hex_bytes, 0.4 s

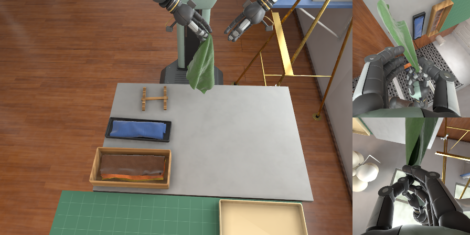R 89 690 835, 73 64 -24, 5 30 95, 0, tips 0 -3 144, 23 -8 143, 0 10 150, -23 -5 143. L 196 703 836, -68 69 -25, -18 -48 -86, 28, tips 0 23 145, 23 -22 147, 0 -22 146, -23 -22 147. Base. Camera 1870, -3 84 54, 100 4 0

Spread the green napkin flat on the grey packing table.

800800800800800800FFB8008008008008008008008008008008008008567EF781800800800B6D8008318018007D48018007D98018007E3801800800800
